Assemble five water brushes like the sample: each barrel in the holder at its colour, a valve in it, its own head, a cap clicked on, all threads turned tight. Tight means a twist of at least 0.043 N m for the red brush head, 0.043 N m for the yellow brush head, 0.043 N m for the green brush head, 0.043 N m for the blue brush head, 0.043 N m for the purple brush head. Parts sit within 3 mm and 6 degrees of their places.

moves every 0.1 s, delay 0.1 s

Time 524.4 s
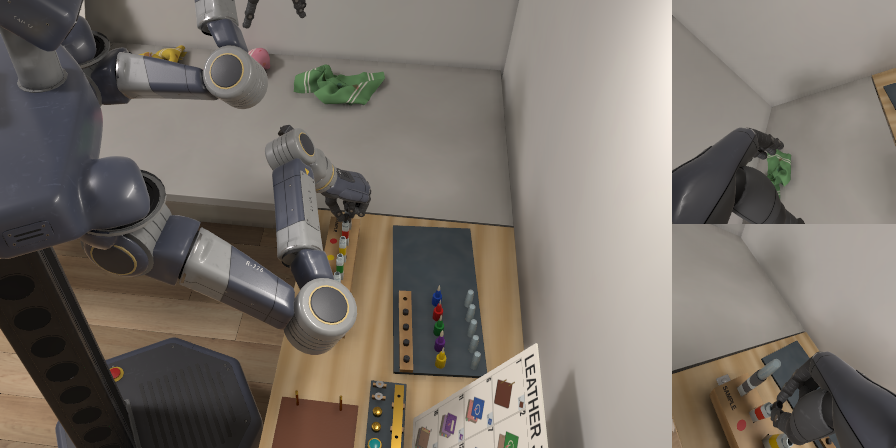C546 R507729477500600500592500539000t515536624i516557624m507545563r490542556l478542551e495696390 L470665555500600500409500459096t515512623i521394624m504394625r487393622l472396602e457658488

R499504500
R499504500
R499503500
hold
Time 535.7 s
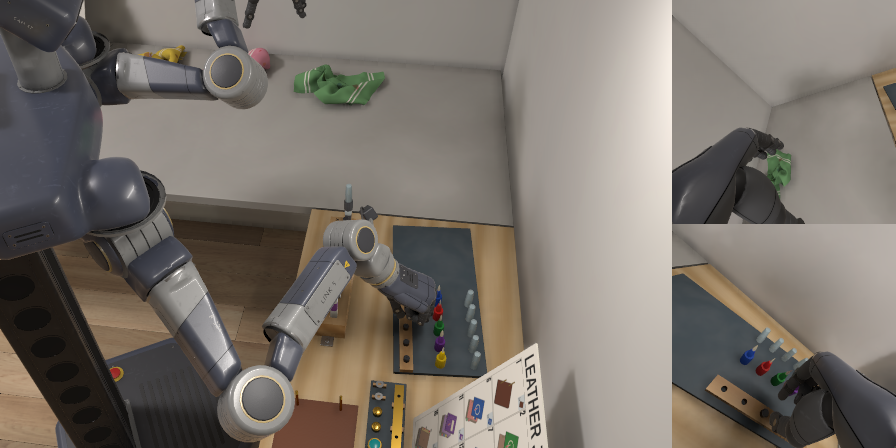C546 R536744427500600500600500494007t515531624i515563626m506544574r490540566l479539559e474702358 L470665555500600500409500459096t515512623i521394624m504394625r487393622l472396602e457658489

hold
R499499501
hold
R499500500
R498506500
R497513499
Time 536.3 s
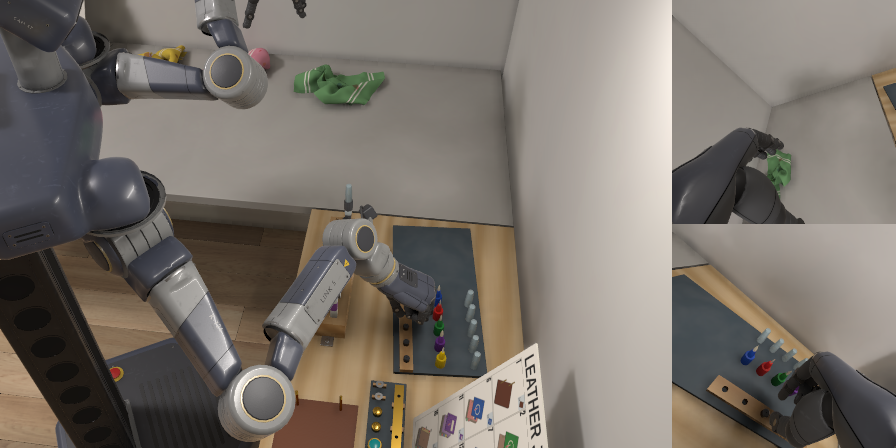C546 R536743427500600500600500494007t515531624i515563626m506544574r490540566l479539559e474702358 L470665555500600500409500459096t515512623i521394624m504394625r487393622l472396602e457658489

R497518499
R499519500
R499515501
R499509500
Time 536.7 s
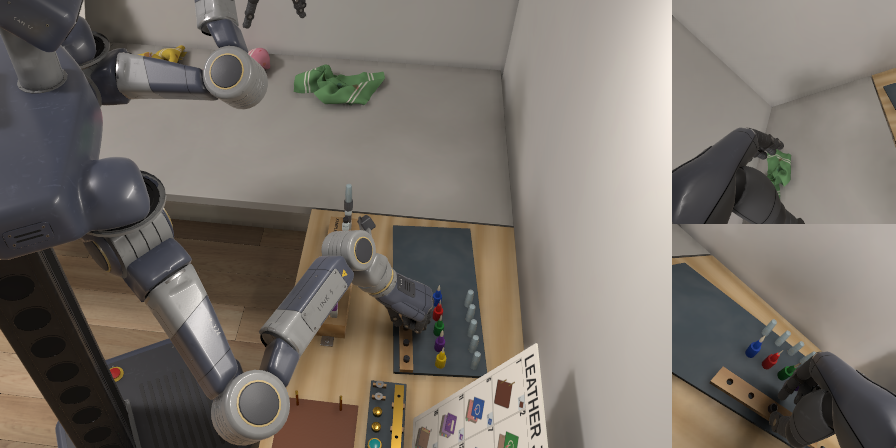C546 R535751427500600500600500494007t515531624i515563626m506544574r490540566l479539559e471705359 L470665555500600500409500459096t515512623i521394624m504394625r487393622l472396602e457658489

R498504501
hold
hold
R499500500i500497499
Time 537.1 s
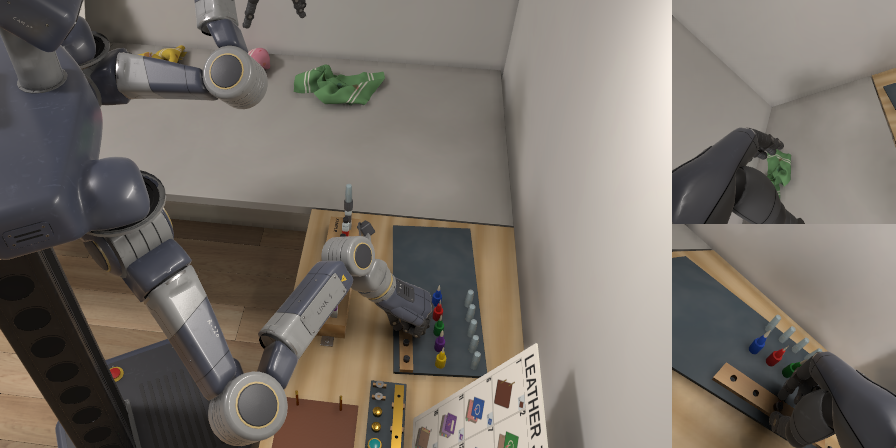C546 R535753427500600500600500494007t515531624i515563626m506544574r490540566l479539559e471707359 L470665555500600500409500459096t515512623i521394624m504394625r487393622l472396602e457658489

Rt500505499i501493498m500500499r500500499
Rt501507499i502491498m500500497r500500497l500500498
R499499500i501492498
R499499500t501506498i501494498m500500497r500500497l500500497
R499499501t501506498i501493498m500500497r500500497
R499498500t500507498i501492498m500500497r500500497l501501498e503496500
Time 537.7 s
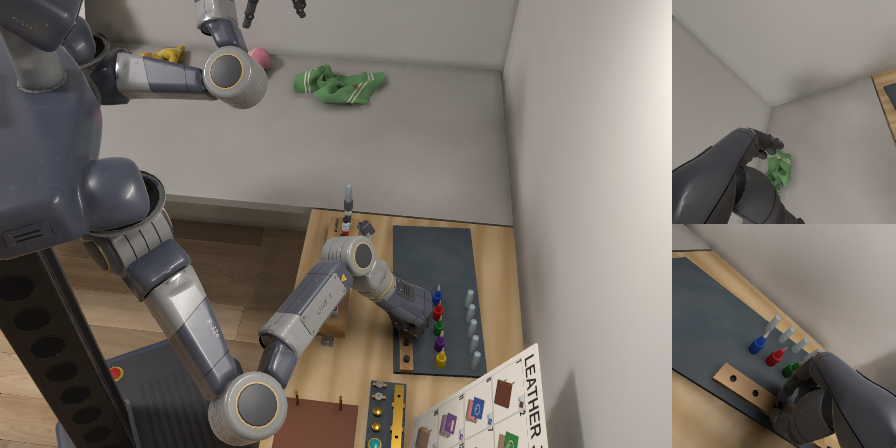C546 R535753427500600500600500494001t515535624i516558625m506544571r490540563l479539557e471707359 L470665555500600500409500459096t515512623i521394624m504394625r487393622l472396602e457658489

R499497500t500508498i501491497m500500497r500500497l501501498
Rt501510497i502490496m500500497l501501498
R499497500t501510497i502489496m500500497r500501497l500500498
Rm500500497l500500498
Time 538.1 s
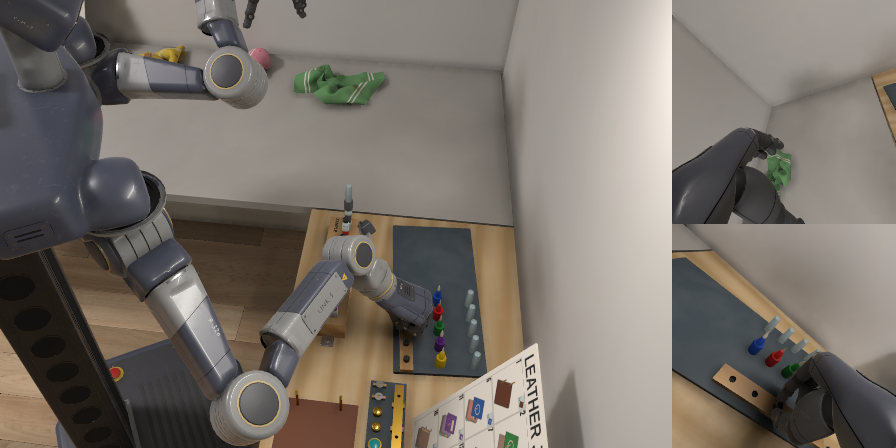C546 R535753427500600500600500494000t515535623i516557624m506544567r490540560l479540554e471706359 L470665555500600500409500459096t515512623i521394624m504394625r487393622l472396602e457658489

Rm500500497
R499499501m500501498r499501498l500501498
R498498501
R498493502
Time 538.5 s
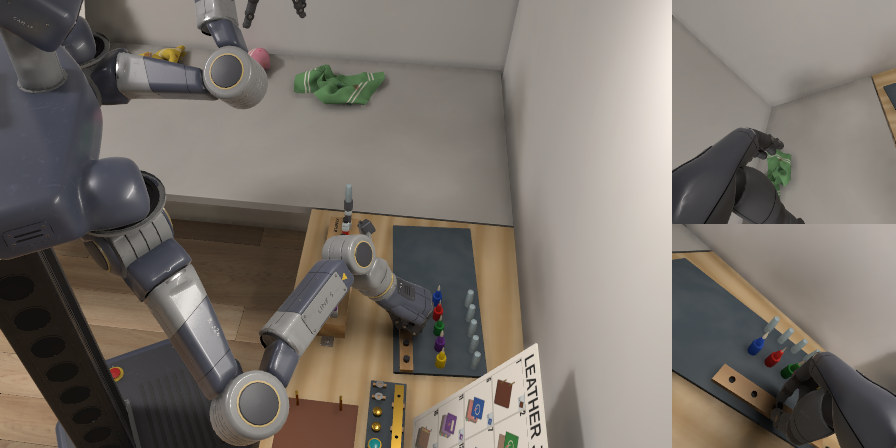C546 R535752427500600500600500494000t515535624i517557624m507544564r490541557l479540552e471705359 L470665555500600500409500459096t515512623i521394624m504394625r487393622l472396602e457658489

R496485504500499500500t502511497m500500499r500502499l500501499
R489476513500494500500
R482469522500490500500
R476468528499487500500e516485505
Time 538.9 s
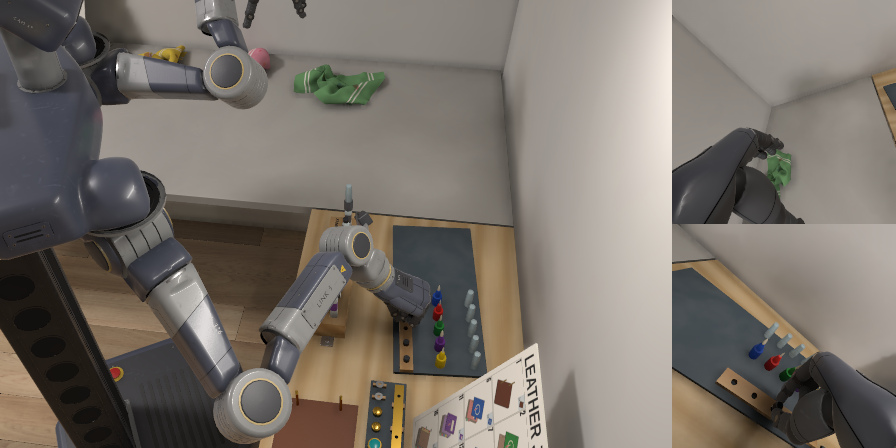C546 R533746430500600500600500498000t515535624i517557625m507545563r490543556l478542551e473704359 L470665555500600500409500459096t515512623i521394624m504394625r487393622l472396602e457658489

R473470530500485500500e517484507
R470472530500485500500e515488509
R467475529500486500500e515490512
R464479528500486500500e514492512
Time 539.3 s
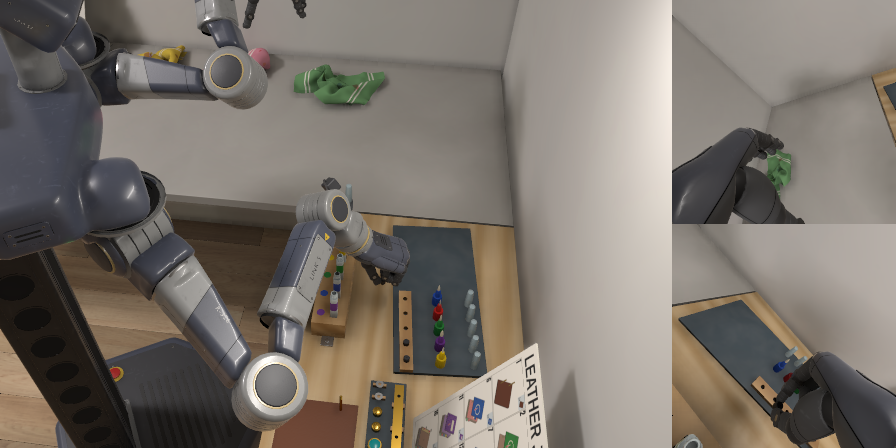C546 R522733442500600500598500519000t515536624i517557625m507545563r490543556l478542551e479698361 L470665555500600500409500459096t515512623i521394624m504394625r487393622l472396602e457658489

R462483526500486501500e514493513
R468488519500490501500
R476494511500495500500
R487498505
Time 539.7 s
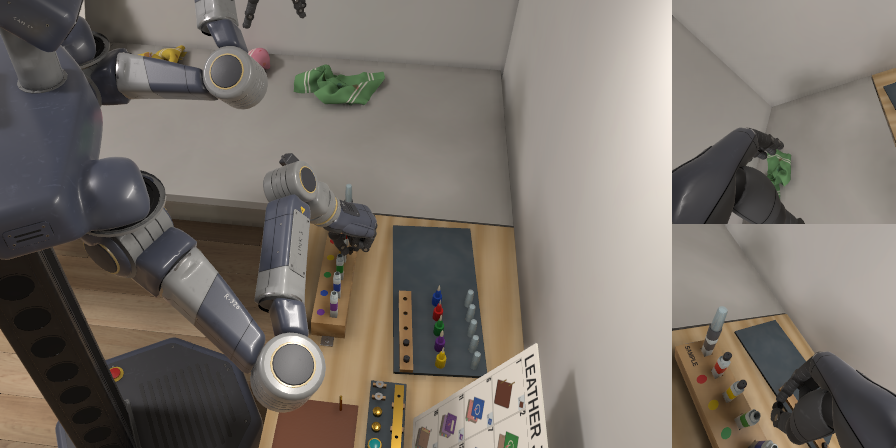C546 R508726453500600499593500537000t515536624i517557625m507545563r490543556l478542551e485695367 L470665555500600500409500459096t515512623i521394624m504394625r487393622l472396602e457658489

R495500502500499500500
hold
hold
hold
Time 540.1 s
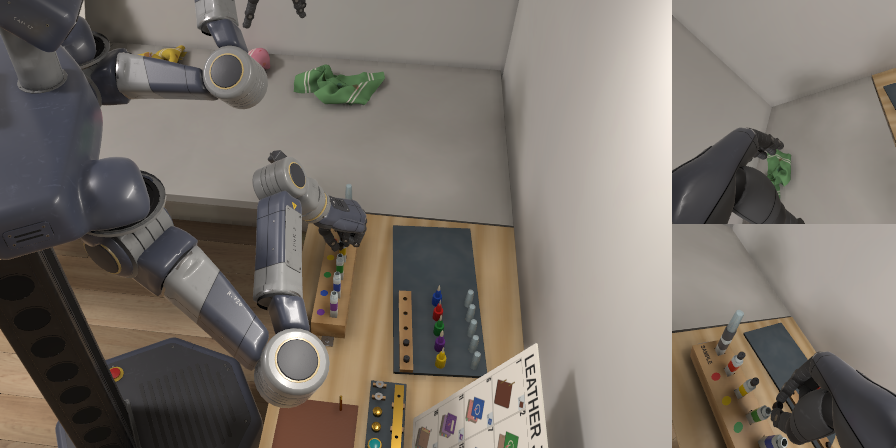C546 R504726454500600500592500539000t515536624i517557625m507545563r490543556l478542551e486695368 L470665555500600500409500459096t515512623i521394624m504394625r487393622l472396602e457658489

hold
R499500500
R498503499
R498505499
R498505500
R499505500
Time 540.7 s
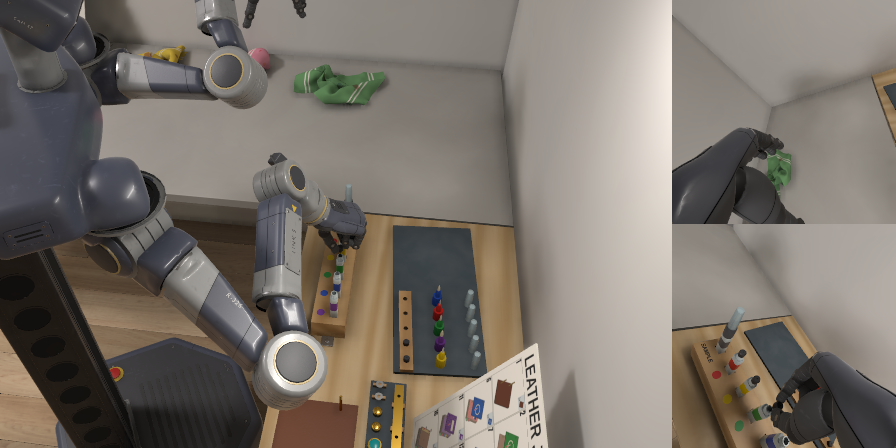C546 R504727454500600500592500539000t515536624i517557625m507545563r490543556l478542551e485696367 L470665555500600500409500459096t515512623i521394624m504394625r487393622l472396602e457658489

R499505500
R499505500
R499504500
R499504500
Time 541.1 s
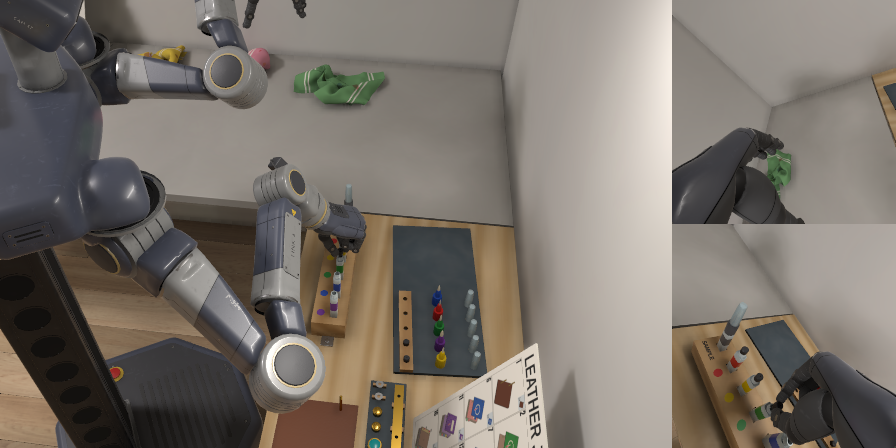C546 R504730454500600500592500539000t515536624i517557625m507545563r490543556l478542551e484697367 L470665555500600500409500459096t515512623i521394624m504394625r487393622l472396602e457658489

R499504500
R499504500
hold
hold
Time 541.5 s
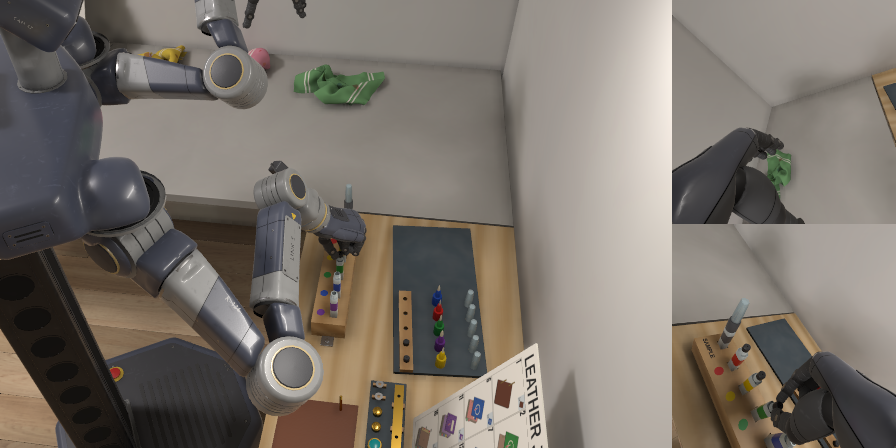C546 R504731454500600500592500539000t515536624i517557625m507545563r490543556l478542551e483698367 L470665555500600500409500459096t515512623i521394624m504394625r487393622l472396602e457658489

Rt502508497i501492497
Rt500503499i500497499
Rt500499500i500501500
Rt500498500i500502500
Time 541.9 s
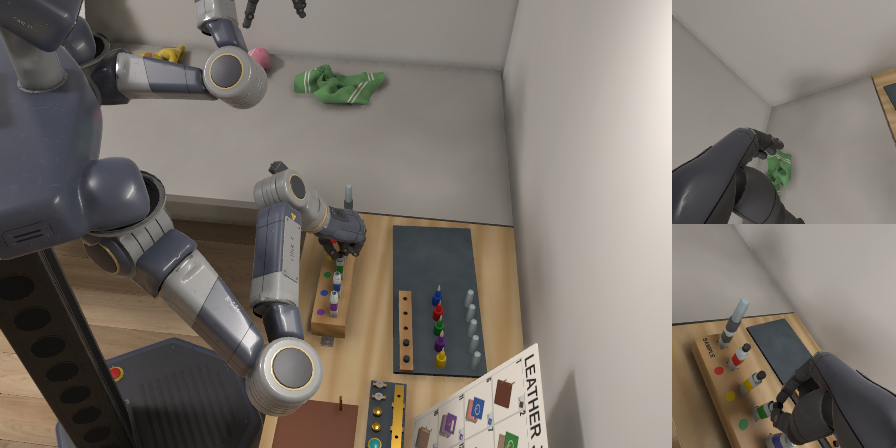C546 R504732454500600500592500539001t515535624i516557625m507545563r490543556l478542551e483698367 L470665555500600500409500459096t515512623i521394624m504394625r487393622l472396602e457658489

Rt500497500i500503500
Rt500497500i500504500
Rt500497500m500500501
Rt500497500i499503500m500500502r500499502l500499501
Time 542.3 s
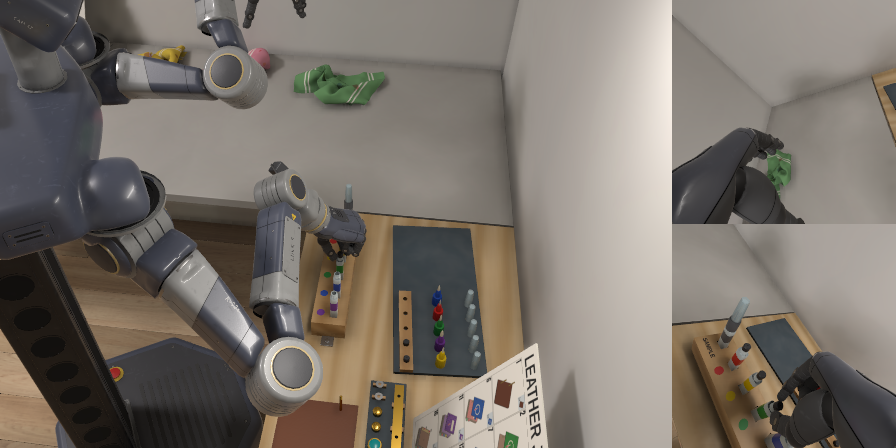C546 R504732454500600500592500539006t515531624i516561625m507545563r490543556l478542551e483698367 L470665555500600500409500459096t515512623i521394624m504394625r487393622l472396602e457658489

R499498500i499503500m500498507r500498506l501498505
R501494498i499502501m500499508r500498505l500498504
R505490494500501500500r500499507l501499506
R515496482500505500500t500499501m500500505r500499505e492495487
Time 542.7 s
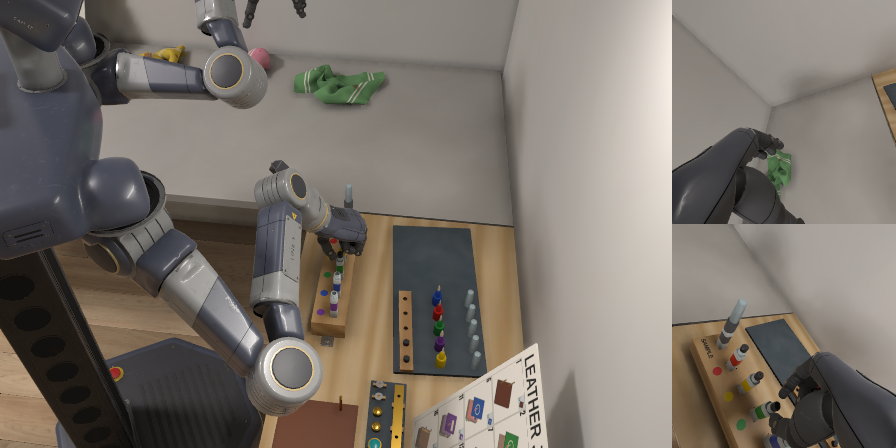C546 R505730453500600500592500539010t515529624i515565625m507543570r490541561l478540555e483698366 L470665555500600500409500459096t515512623i521394624m504394625r487393622l472396602e457658489

R525505471500511500500t500502501i500498500m500500504r500499505l501500504e484500479
R530511465501514500500t500503500i500495499m500500502r500500502e479504479
R530514465500514500500t500502500i500498500m499500501e481505483
R529516465500514500500e483505488
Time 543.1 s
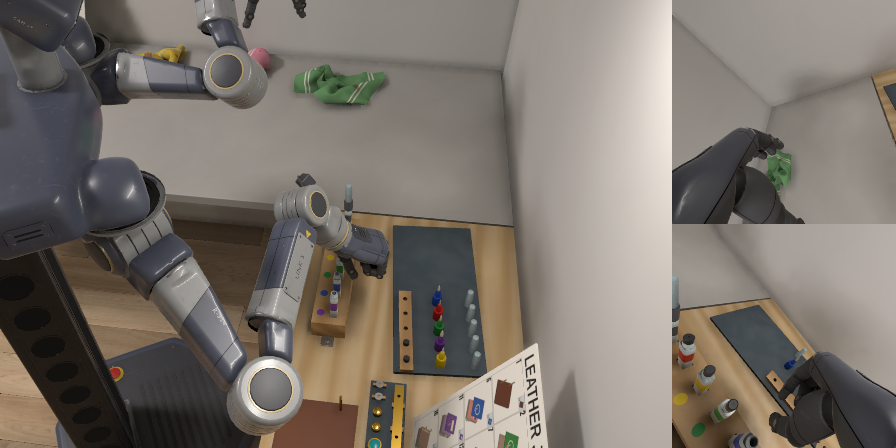C546 R516733440499600500597500523007t515531624i515562625m507543574r490540566l479539559e477698359 L470665555500600500409500459096t515512623i521394624m504394625r487393622l472396602e457658489

R530516466500515499500e485506490
R530516466500515499500e487506493
R528516468500513500500e490505495
R521513474500509500500e493504497
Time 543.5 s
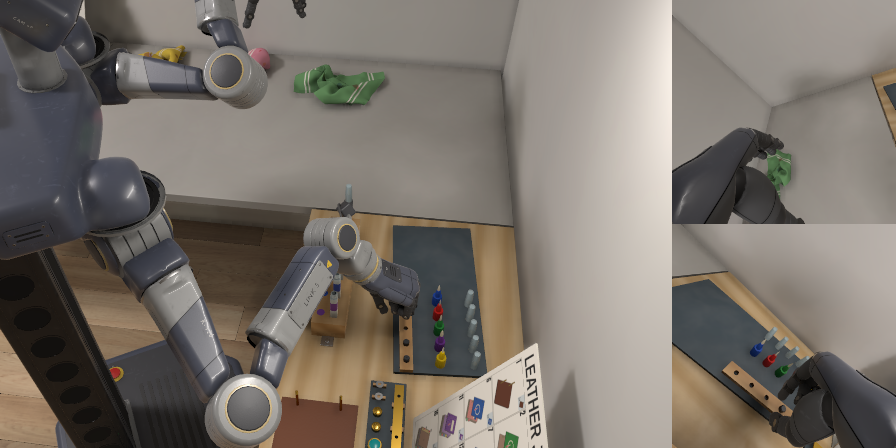C546 R528739427500600500600500504007t515531624i515563626m506543574r490540566l479540559e470700354 L470665555500600500409500459096t515512623i521394624m504394625r487393622l472396602e457658489

R515508482500505499500e496502498
R507503491500503499500
hold
hold
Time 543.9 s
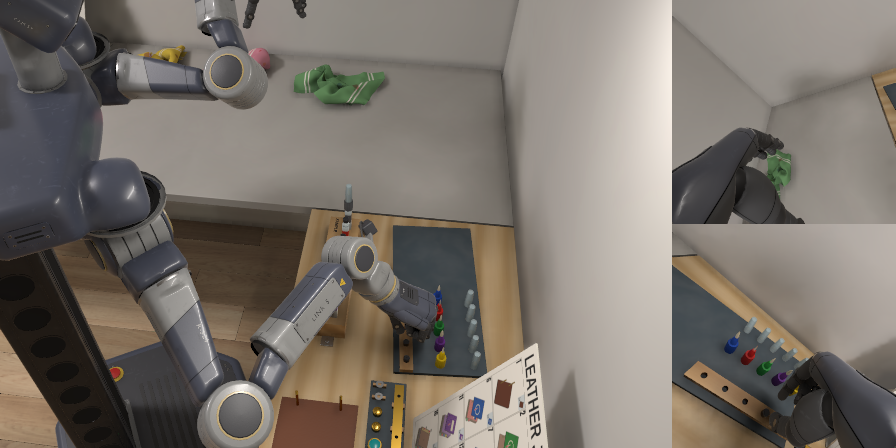C546 R535744418499600501600501494007t515531624i515563626m506543574r490540566l479540559e468701352 L470665555500600500409500459096t515512623i521394624m504394625r487393622l472396602e457658489

R499499501
R499500501
R498506500499499500500
R497513500
R497517500
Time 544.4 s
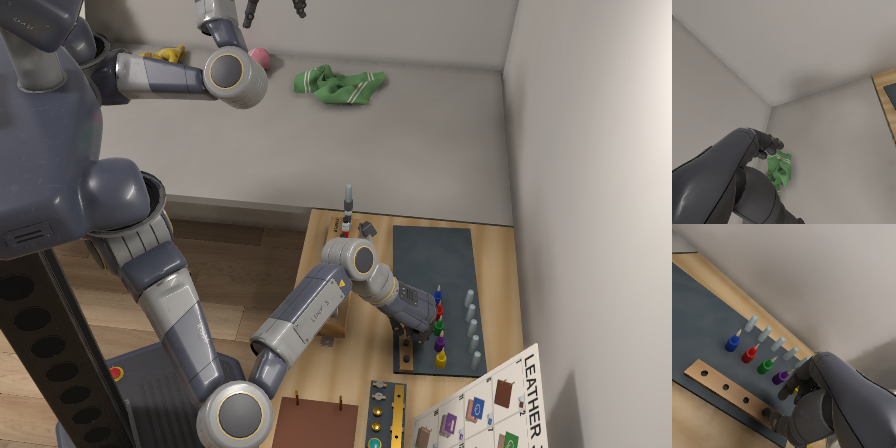C546 R535746418500600500600500495007t515531624i515563626m506543574r490540566l479540559e467702353 L470665555500600500409500459096t515512623i521394624m504394625r487393622l472396602e457658489

R498518501
R499514501
R499509500
R499504500
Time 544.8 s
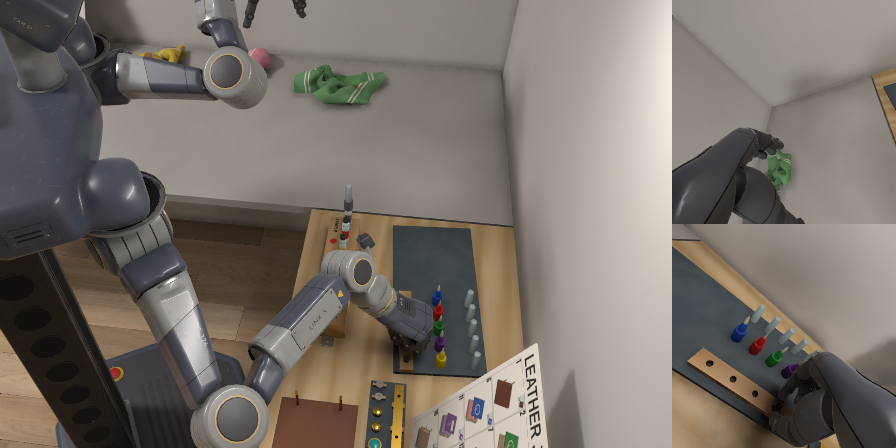C546 R535753418499600500600501495007t515531624i515563626m506543574r490540566l479540559e465706353 L470665555500600500409500459096t515512623i521394624m504394625r487393622l472396602e457658489

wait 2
Rt500501499i500498499
Rt501506498i501493498m500500499r500500499l500500499
Rt501507498i501492498m500500497r500500497l500500498
Rl500500497
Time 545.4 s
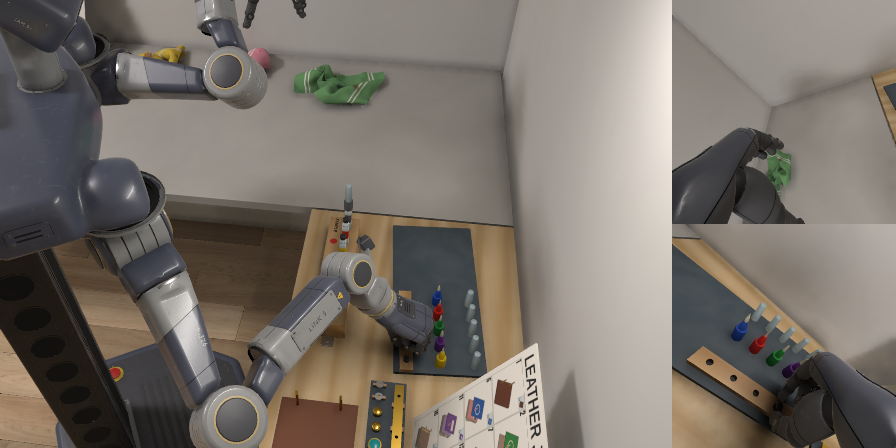C546 R535753418500600500600500495004t515532624i516560625m506543574r490540566l479540559e465706354 L470665555500600500409500459096t515512623i521394624m504394625r487393622l472396602e457658489

R498499501t501505499i501494498m500500497r500500497
R498498501t501506499i501494498m501500497r500500497l500500498
Rt500507498i501493498m501500497r500500497l500501498
R499497501t500508498i501492498m500500497r500500497l501501498
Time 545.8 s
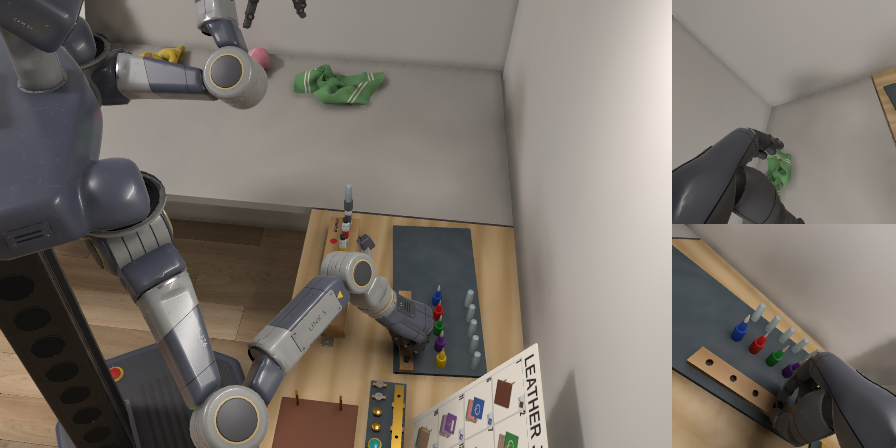C546 R535753418500600500600500495001t516535623i516558624m506543570r490540562l479540556e465706354 L470665555500600500409500459096t515512623i521394624m504394625r487393622l472396602e457658489

R499496500t500509497i501490497m500500497r500500497l501501498
Rt501510497i502489496m500500497l500501498
Rm500500497r500501498l500500498
Rl500500498
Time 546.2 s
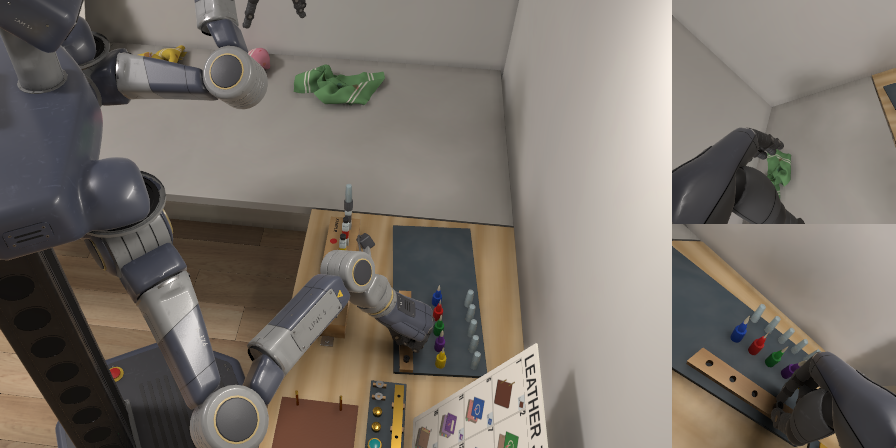C546 R535752418500600500600500495000t515536623i516557625m507543566r490540559l479541553e465706353 L470665555500600500409500459096t515512623i521394624m504394625r487393622l472396602e457658489

Rm500501498r499501498l500501498
hold
hold
R497492502t502511497i501491497m500501499r500502499e504494499
R495484505500499499500
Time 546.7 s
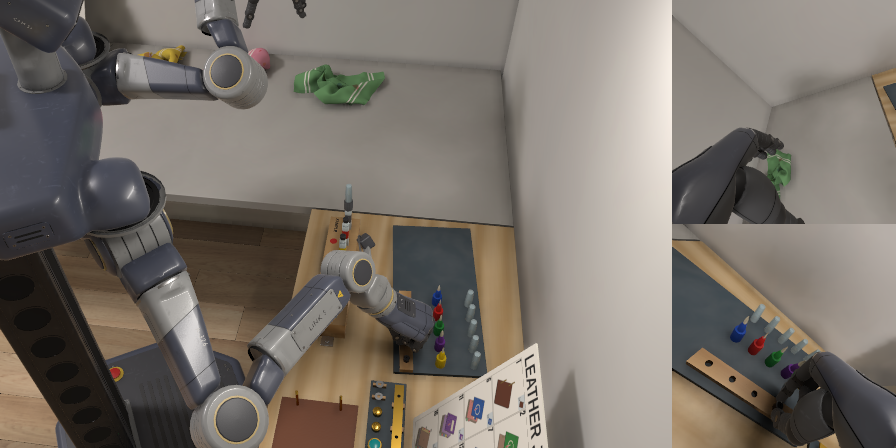C546 R535752418500600500600500495000t515535623i517557624m507544564r490541556l478542551e465706353 L470665555500600500409500459096t515512623i521394624m504394625r487393622l472396602e457658489

R488475513500494500500
R480469521500489500500
R474467525499486500500e511486500
R471470527500485500500e512485501
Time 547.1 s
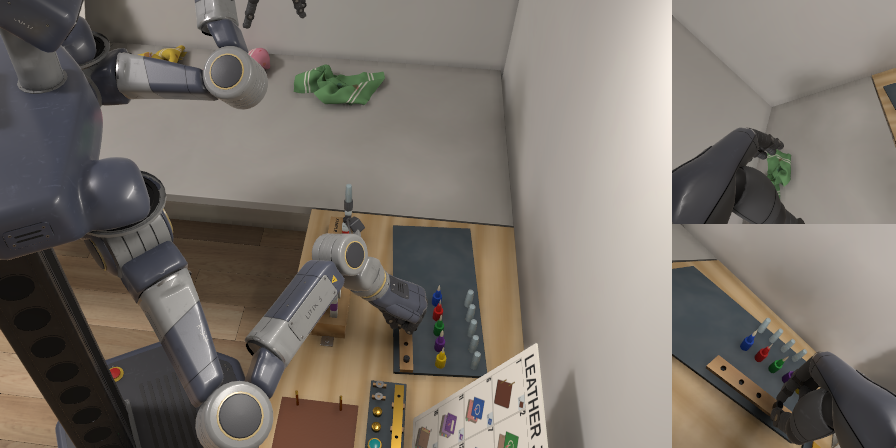C546 R530742423500600500600500503000t515536624i516558625m507545563r490543556l478542551e467702353 L470665555500600500409500459096t515512623i521394624m504394625r487393622l472396602e457658489

R468472528500485500500
R465475527500486500500
R463479525500486501500
R462484522500486501500e510493505
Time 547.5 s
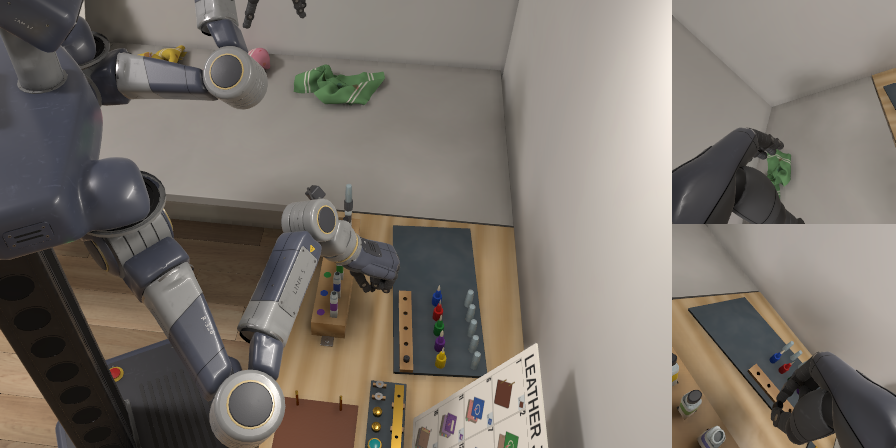C546 R517730435501600500597499525000t515536624i516558625m507545563r490543556l478542551e472697354 L470665555500600500409500459096t515512623i521394624m504394625r487393622l472396602e457658489

R468490516500490500500e508495504
R477495509500495500500e505498504
R487498504
hold
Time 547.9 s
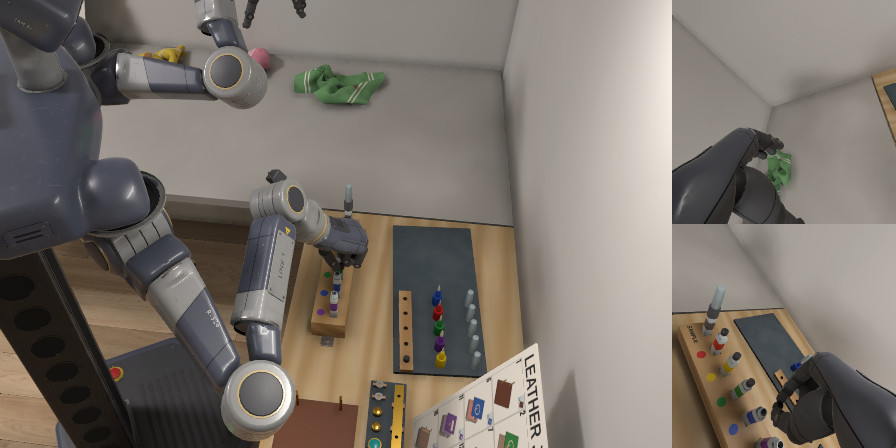C546 R505726442501600499592500539000t515536624i516558625m507545563r490543556l478542551e476695356 L470665555500600500409500459096t515512623i521394624m504394625r487393622l472396602e457658489

hold
hold
hold
R499500501
R499502501
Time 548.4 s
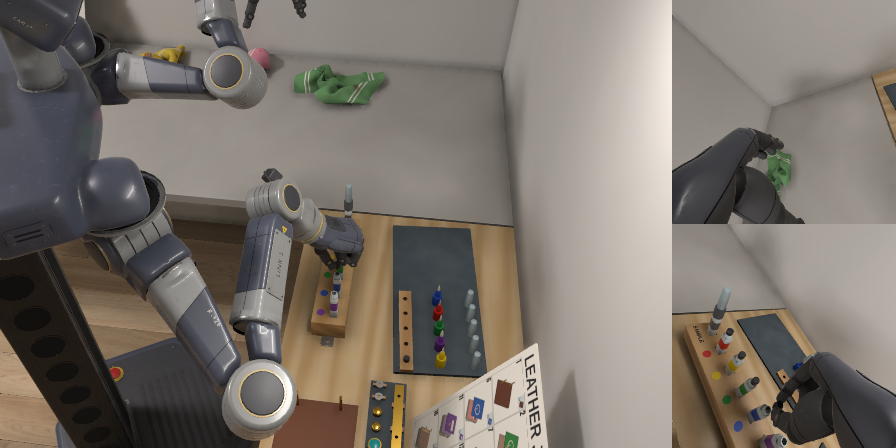C546 R503726442500600500592500539000t515536624i516558625m507545563r490543556l478542551e476695356 L470665555500600500409500459096t515512623i521394624m504394625r487393622l472396602e457658489

R499504501
R499505500
R499505500
R499505500
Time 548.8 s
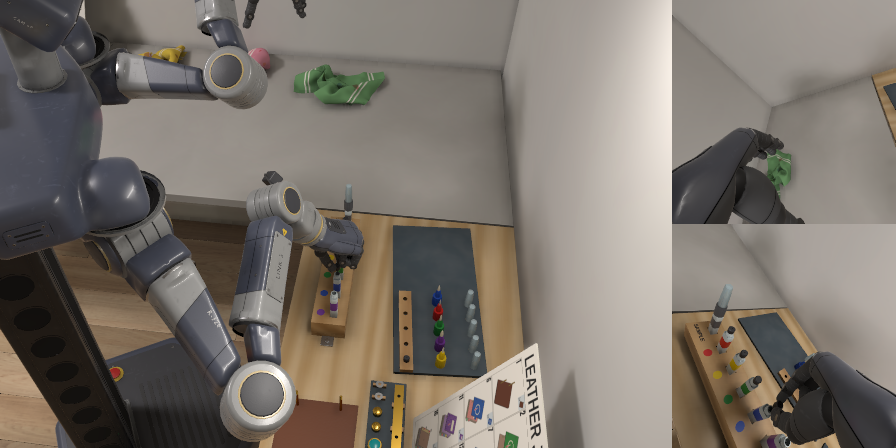C546 R503728443500600500592500539000t515536624i516558625m507545563r490543556l478542551e475696356 L470665555500600500409500459096t515512623i521394624m504394625r487393622l472396602e457658489

R498505501
R499505501
R499505500
R499504500
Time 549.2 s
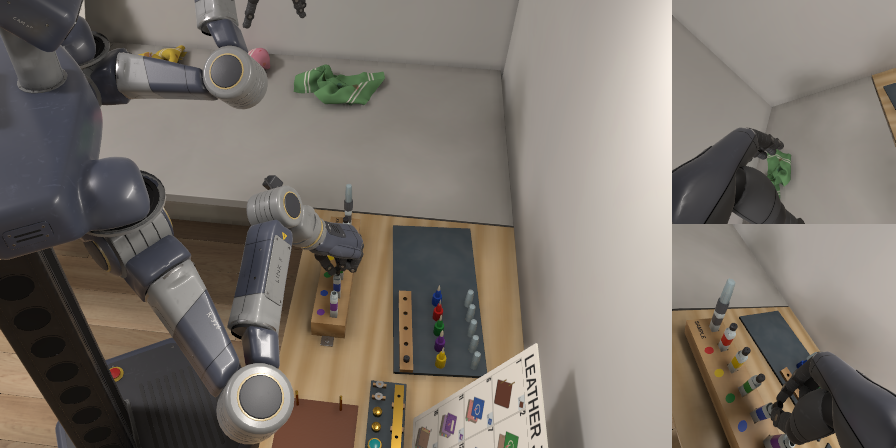C546 R503730443500600500592500539000t515536624i516558625m507545563r490543556l478542551e474697356 L470665555500600500409500459096t515512623i521394624m504394625r487393622l472396602e457658489

R499503500
R499502500
hold
hold
